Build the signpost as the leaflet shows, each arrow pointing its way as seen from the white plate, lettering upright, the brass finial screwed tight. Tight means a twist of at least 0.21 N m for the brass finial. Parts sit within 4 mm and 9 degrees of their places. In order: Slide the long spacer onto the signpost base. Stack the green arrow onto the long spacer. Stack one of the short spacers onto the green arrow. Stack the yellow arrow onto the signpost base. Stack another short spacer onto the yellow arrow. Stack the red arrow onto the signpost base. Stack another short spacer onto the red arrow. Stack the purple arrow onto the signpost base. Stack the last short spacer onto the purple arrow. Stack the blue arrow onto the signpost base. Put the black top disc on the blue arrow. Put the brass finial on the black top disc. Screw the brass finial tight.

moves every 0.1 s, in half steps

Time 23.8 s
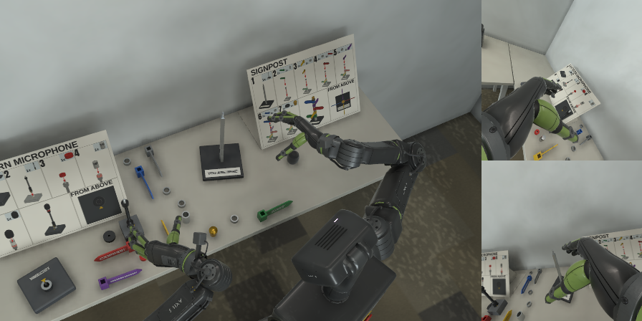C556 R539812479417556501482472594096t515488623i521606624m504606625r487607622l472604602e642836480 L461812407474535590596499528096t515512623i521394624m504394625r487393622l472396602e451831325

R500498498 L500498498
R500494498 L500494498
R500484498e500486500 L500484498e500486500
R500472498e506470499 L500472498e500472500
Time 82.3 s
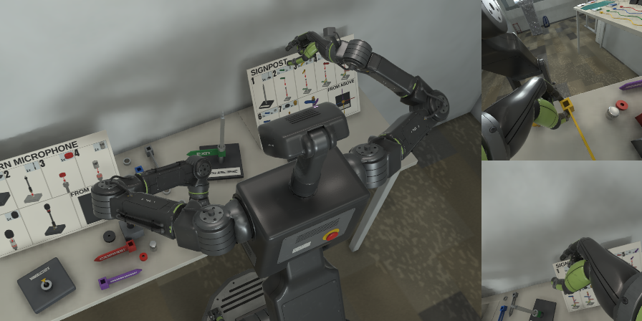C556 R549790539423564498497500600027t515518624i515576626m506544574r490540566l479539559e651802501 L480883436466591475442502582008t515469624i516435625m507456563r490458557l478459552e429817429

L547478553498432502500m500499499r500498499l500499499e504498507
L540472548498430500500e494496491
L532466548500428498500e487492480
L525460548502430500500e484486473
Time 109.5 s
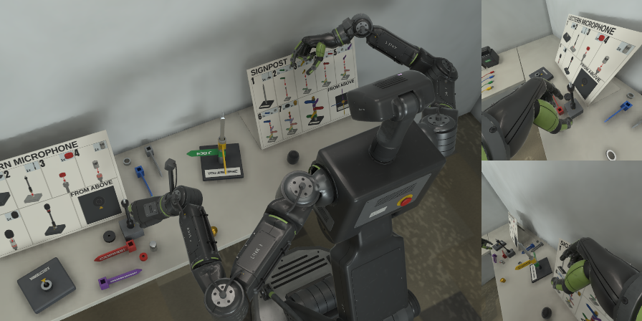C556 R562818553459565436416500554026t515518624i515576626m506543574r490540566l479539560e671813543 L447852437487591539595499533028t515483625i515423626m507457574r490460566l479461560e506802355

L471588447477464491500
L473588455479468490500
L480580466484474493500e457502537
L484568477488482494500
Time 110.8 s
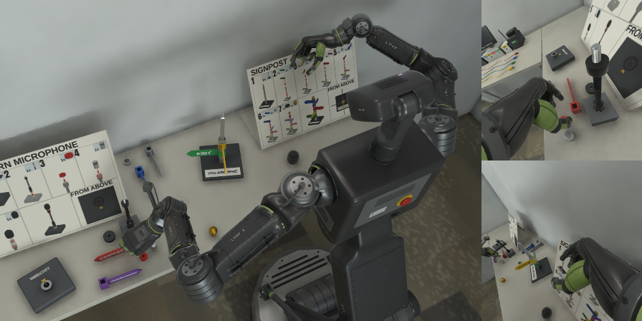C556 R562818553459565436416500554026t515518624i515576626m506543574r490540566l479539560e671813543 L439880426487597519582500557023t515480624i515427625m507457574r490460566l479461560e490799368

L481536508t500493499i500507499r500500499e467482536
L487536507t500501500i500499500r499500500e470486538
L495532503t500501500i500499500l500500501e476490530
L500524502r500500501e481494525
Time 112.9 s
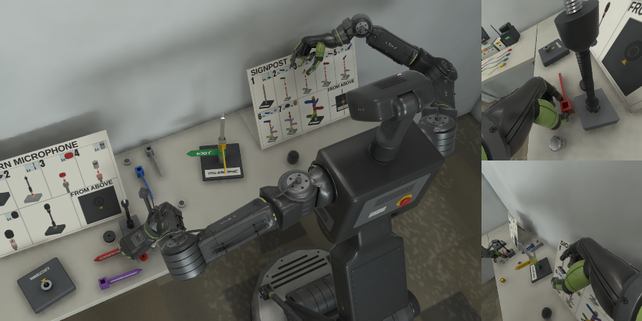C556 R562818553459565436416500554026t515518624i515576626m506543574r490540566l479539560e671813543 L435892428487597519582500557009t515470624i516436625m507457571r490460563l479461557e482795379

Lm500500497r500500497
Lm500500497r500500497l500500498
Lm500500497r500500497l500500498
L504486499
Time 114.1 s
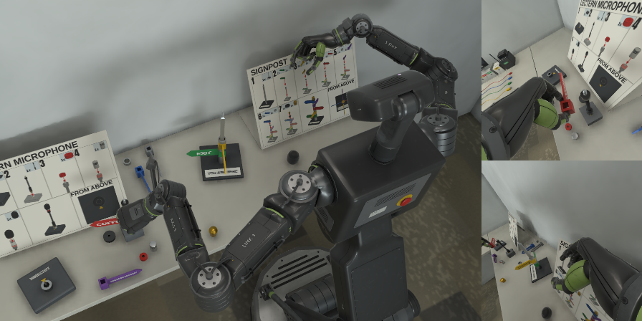C556 R562818553459565436416500554026t515518624i515576626m506543574r490540566l479539560e671813543 L440849432492597524594500534009t515470624i517437625m507455563r490457556l478458551e498793360

L532390523504548501500
L533400527504552501500e530504477
L534410533504556501500
L535420537506560501500
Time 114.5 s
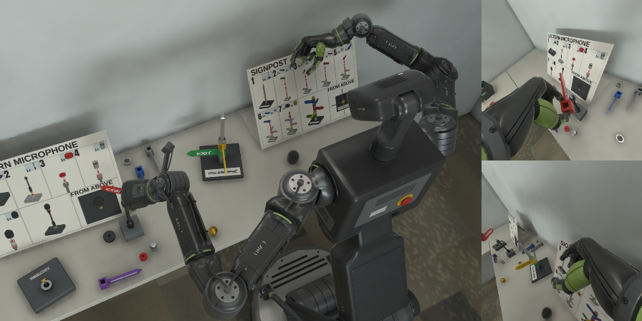C556 R562818553459565436416500554026t515518624i515576626m506543574r490540566l479539560e671813543 L448828439502596528600499494010t515470624i517437625m507455562r490457556l478458551e505793355

L536428539504562499500
L535436543504562499500e480510513
L534444550503564497500t503480494i501518494e466512522
L535450556503566497500e456508533
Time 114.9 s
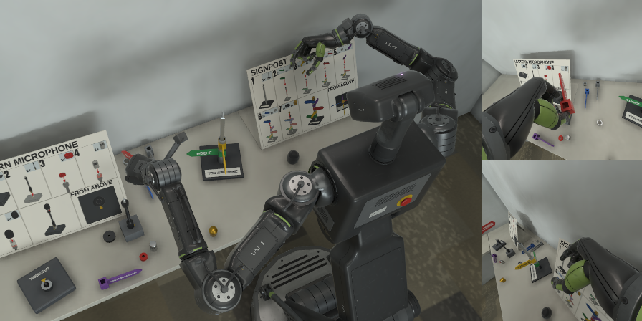C556 R562818553459565436416500554026t515518624i515576626m506543574r490540566l479539560e671813543 L455815449518595526585499448009t516470624i515436625m507455562r490457556l478458551e501794358

L536456559504566499500e450502540
L535466564504568499500e444500552
L536472566502568498500e439500563
L535478570502566500500
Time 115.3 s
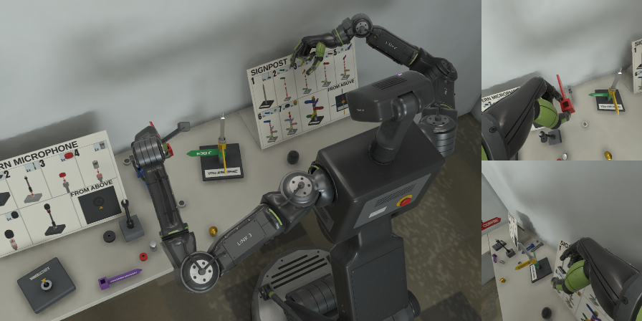C556 R562818553459565436416500554026t515518624i515576626m506543574r490540566l479539560e671813543 L463808463530594515548499412009t517469624i515436625m507455562r490457556l478458551e489794369

L536486576500568500500
L537492582500566500500t500482494
L538496586500566500500
L540504585500566502500
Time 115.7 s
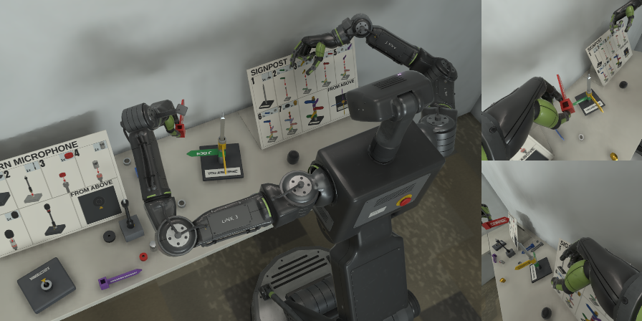C556 R562818553459565436416500554026t515518624i515576626m506543574r490540566l479539560e671813543 L471808481534594498499498400009t516469624i515436625m507455562r490457556l478458551e476791390

L541510587501564504500
L543514589503562503500
L547516588503564503500i503520493e482490629
L548518583501564504500
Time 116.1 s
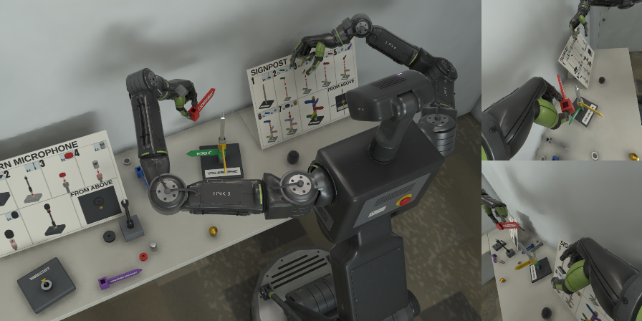C556 R562818553459565436416500554026t515518624i515576626m506543574r490540566l479539560e671813543 L480812500528595483451499413009t516469624i515436625m507455562r490457556l478458551e470790417

L552520583503564505500
L556522575506562507500
L559518569508562506500
L556514555507558505500
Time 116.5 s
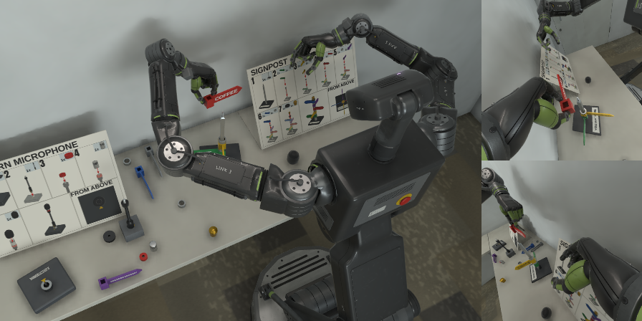C556 R562818553459565436416500554026t515518624i515576626m506543574r490540566l479539560e671813543 L491817517515596476416499446009t516469624i515436625m507455562r490457556l478458551e473790444

L551510542505552505500
L539506528505540503500e529492563
L526502517504528501500
L514500507502516502500
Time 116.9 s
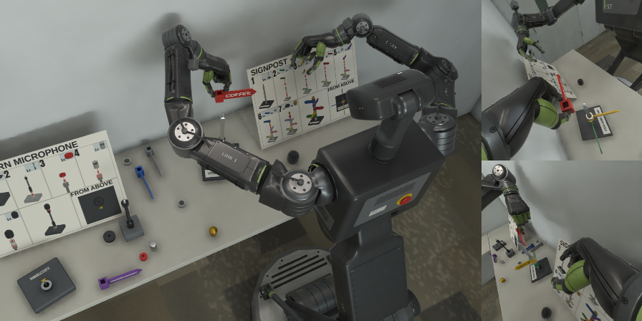C556 R562818553459564436416500554026t515518624i515576626m506543574r490540566l479539560e671813543 L498818523506597476404499471009t516469624i515436625m507455562r490457556l478458551e479789458

hold
L502498498t499482494
hold
hold
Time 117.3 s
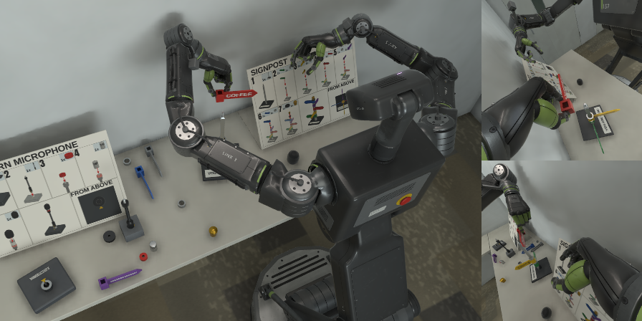C556 R562818553459564436416500554026t515518624i515576626m506543574r490540566l479539560e671813543 L498818523506597477404499472009t515469624i515436625m507455562r490457556l478458551e480789460

hold
hold
L501498496
hold
hold
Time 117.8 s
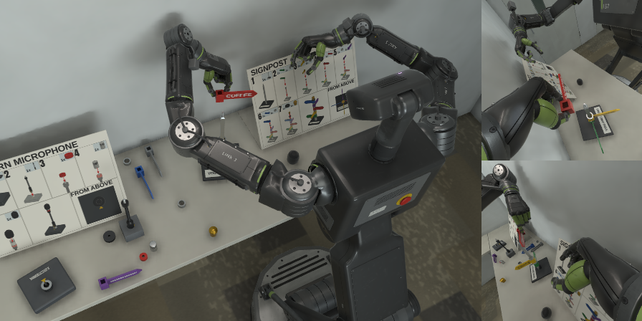C556 R562818553459564436416500554026t515518624i515576626m506543574r490540566l479539560e671813543 L498818523506597477404499472009t515469624i515436625m507455562r490457556l478458551e479789459

hold
L505500485500502498500
L508502472
L509502461498502498500
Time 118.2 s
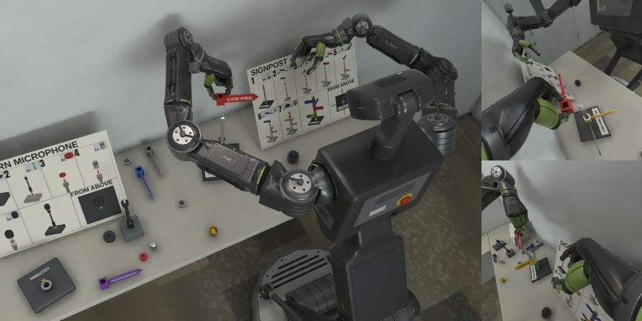C556 R562818553459564436416500554026t515518624i515576626m506543574r490540566l479539560e671813543 L499819519506597476404500473009t515469624i515436625m507455562r490457556l478458551e478790457

L511506457497502497500
L509510467497502497500
L506516480
L504520491
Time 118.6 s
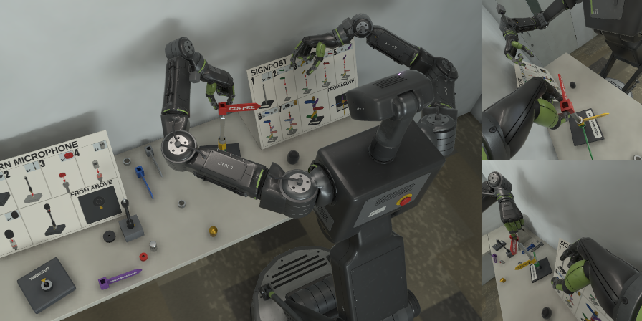C556 R562818553459565436416500554026t515518624i515576626m506543574r490540566l479539560e671813543 L501822513508596474403501474009t515469624i515436625m507455562r490457556l478458551e475793451

L503522497
L502526500
L502526498
L501520496e500506498
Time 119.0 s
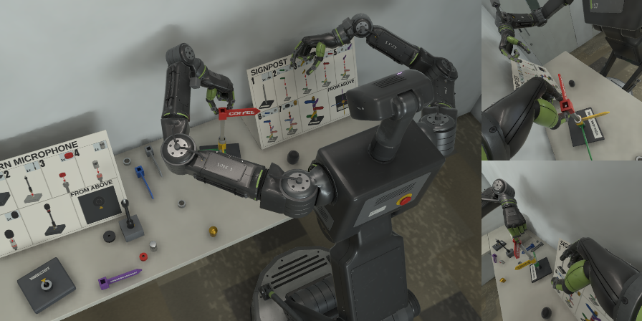C556 R562818553459564436416500554026t515518624i515576626m506543574r490540566l479539560e671813543 L501828513508596474403501474009t515469624i515436625m507455562r490457556l478458551e475795450

L502516498
hold
L500502498
hold
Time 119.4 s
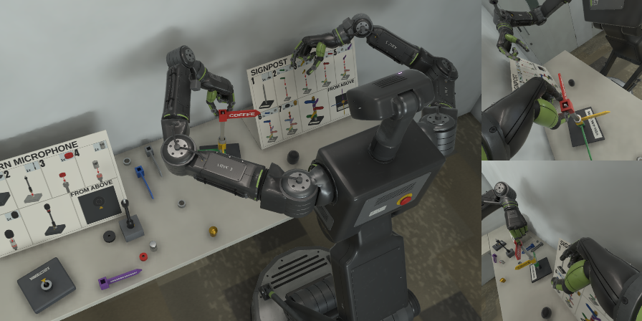C556 R562818553459564436416500554026t515518624i515576626m506543574r490540566l479539560e671813543 L501830513508596474403501474009t514469624i515436625m507455562r490457556l478458551e475796450

hold
L499516496
L499538496
L500558498
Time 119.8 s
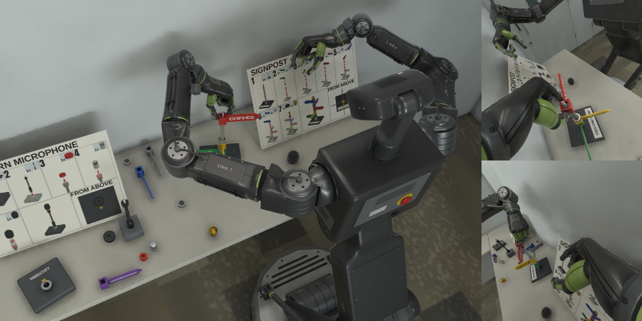C556 R562818553459564436416500554026t515518624i515576626m506543574r490540566l479539560e671813543 L501836513508596474403501474009t514469624i515436625m507455562r490457556l478458551e475798449

L500570498e502524498
L499572496
L499566496
L500554498
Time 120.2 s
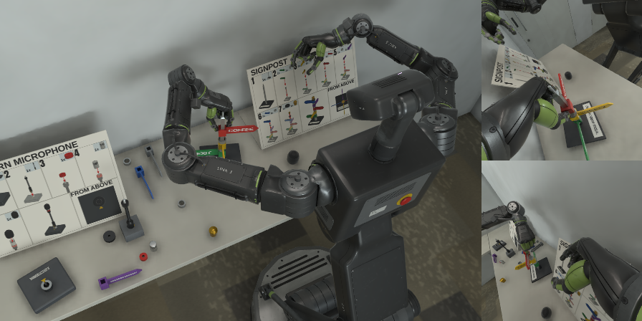C556 R562818553459564436416500554026t515518624i515576626m506543574r490540566l479539560e671813543 L501851513508596474403501474009t514469624i515436625m507455562r490457556l478458551e475804449

L500542498
L499526496
L499516496
hold
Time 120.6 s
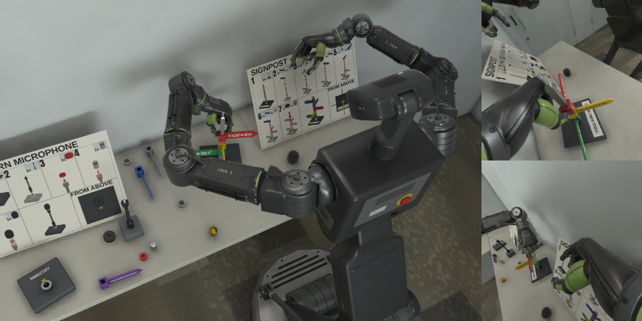C556 R562818553459564436416500554026t515518624i515576626m506543574r490540566l479539560e671813543 L501856513508596474403501474009t514469624i515436625m507455562r490457556l478458551e476807449

L500502498
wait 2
Lt502487496i503515495
Lt501496499i501505499
Lt500501500i500499500
Lt499503500i499497500
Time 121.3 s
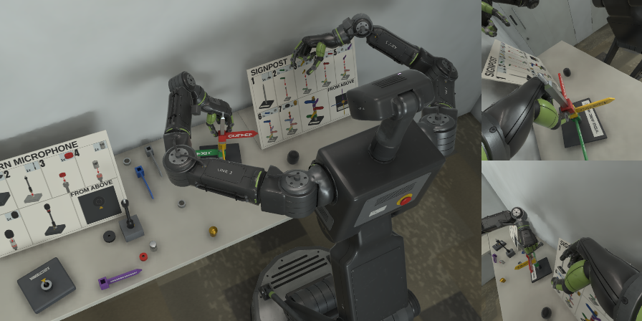C556 R562818553459564436416500554026t515518624i515576626m506543574r490540566l479539560e671813543 L501856513508596474403501474011t515470624i515433626m507455562r490457556l478458551e476807449

Lt500505500i500496500
Lt500515500i500487499m500501505r500502503l500501501
Lt500512500i500486499m500502507r500503504l501502505
L502496498i500492500m500501508r500501504l500501504
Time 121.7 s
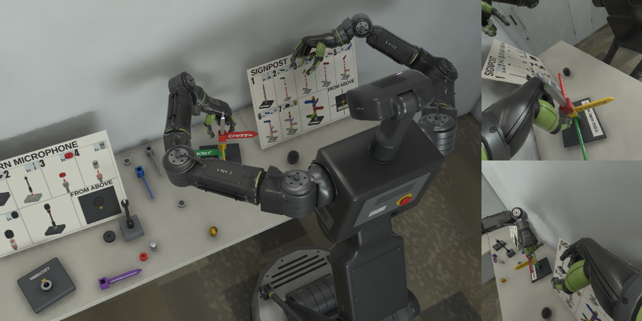C556 R562818553459564436416500554026t515518624i515576626m506543574r490540566l479539560e671813543 L501857513508596474403501474029t515483624i515420625m507457568r490459559l478460554e476807449

Lt500503500i500499500m499500506r500501507l500501503
Li500503500m499500505l500500502
Li500502500m500500503
Lr500500502l501500502
L502496500
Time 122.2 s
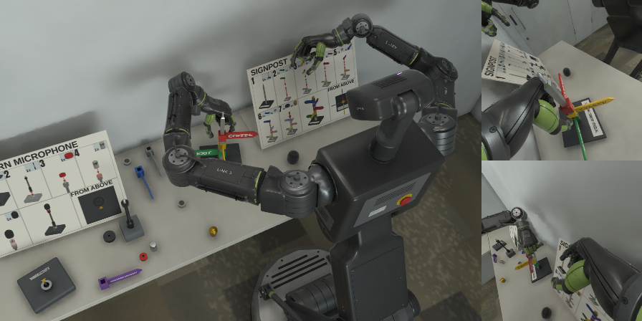C556 R562818553459564436416500554026t515518624i515576626m506543574r490540566l479539560e671813543 L501857513508596474403501474031t515485624i515422625m506456574r490460565l478460557e476807448

L499494506l500500502
L497488515502500502500
L496476526507500503500
L493462530511500502500l501501501
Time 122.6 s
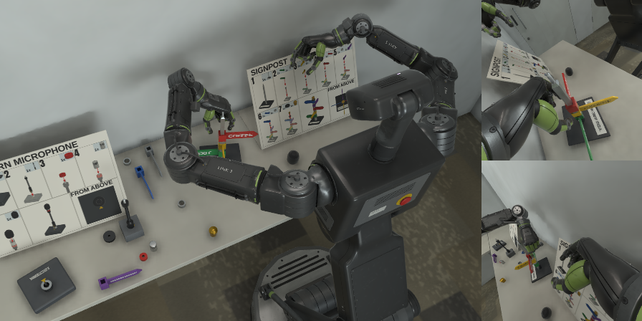C556 R562818553459565436416500554026t515518624i515576626m506543574r490540566l479539560e671813543 L500854516507597476403501474031t515485624i515422625m506456574r490460566l478460559e476806451

L495452530511496504500
L500452527511488504500e499476504
L506470517504468501500e492484481
L510492508498446498500e485496460
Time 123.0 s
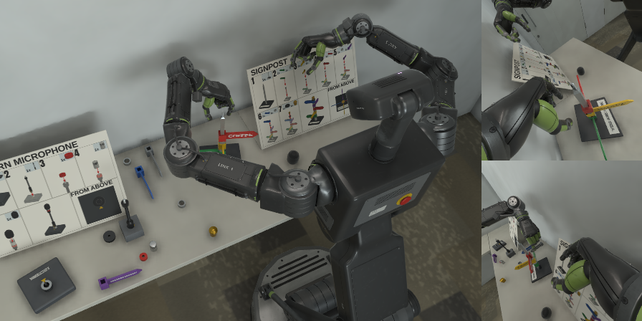C556 R562818553459564436416500554026t515518624i515576626m506543574r490540566l479539560e671813543 L499846523508598483407501463031t515485624i515422625m506456574r490460566l479461560e476802451

L505508503495436497500
L495516497492434494500
L485518495492434492500
L476522495494436491500
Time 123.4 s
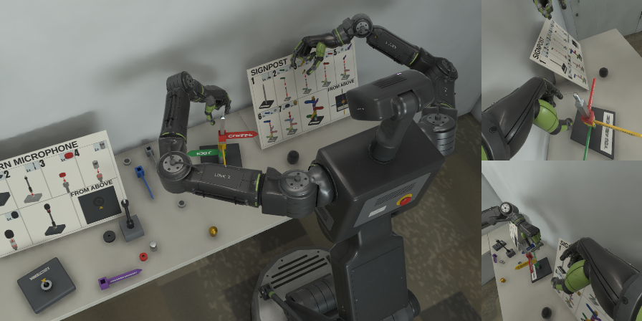C556 R562818553459564436416500554026t515518624i515576626m506543574r490540566l479539560e671813543 L499849523519597484437500423031t515485624i515422625m506456574r490460566l479461560e472803439

L468524493493436489500
L463526490495436487500
L457526491497436486500e494496448
L453524490499436486500
